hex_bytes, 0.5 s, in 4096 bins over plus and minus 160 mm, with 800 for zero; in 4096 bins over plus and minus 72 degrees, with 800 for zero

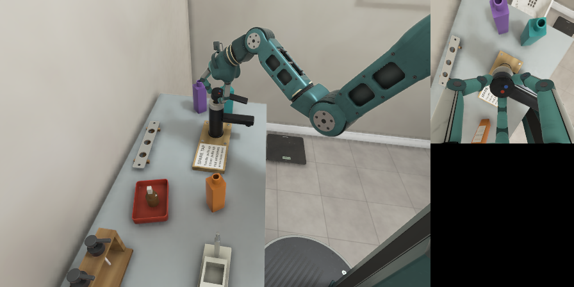R 18 497 718, -15 96 23, 96 19 -18, 38, tips 0 -28 151, 24 14 152, -23 13 151. Base. Camera 713, 1 72 69, 100 -1 0

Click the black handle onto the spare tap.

7ED811854800800800D6D800800800800800800800800800800800800
